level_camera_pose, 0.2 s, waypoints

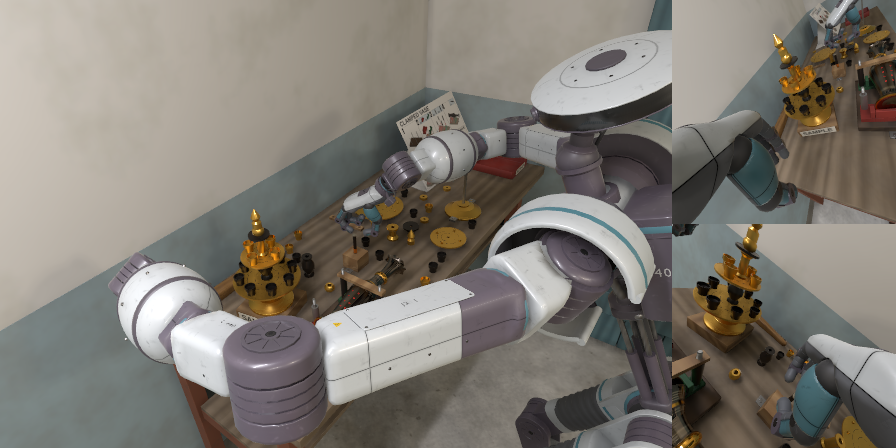R 12 825 1174, -4 100 2, -92 -4 38, 15, tips 24 33 133, 26 83 135, 9 54 93. L -384 780 798, 0 100 0, 1 0 -100, 43, tips 21 -26 153, 30 -89 155, 5 -90 155. Base. Camera 983, -4 56 83, 100 7 0
R503706543496600502408496538015t500500500i500500500m500500500 L404695449500600500501500400043t500500500i500500500m500500500 B500500500

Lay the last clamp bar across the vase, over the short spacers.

R501708552497600503415495553015
